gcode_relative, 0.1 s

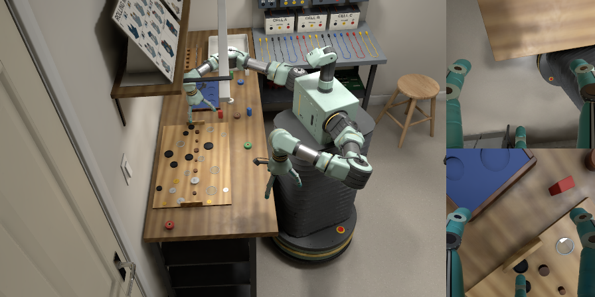R 507 -429 79, -21 -12 -97, -1 99 -12, 142, tips 0 -82 147, 71 41 147, -71 41 147. L 404 305 213, 0 0 -100, 0 -100 0, 142, tips 0 82 147, 71 -41 147, -71 -41 147. Base. Camera 911 1214 1451, -21 -68 -71, -93 36 -6

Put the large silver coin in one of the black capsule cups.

T1 G91 G1 X0.2 Y1.6 Z-3.2
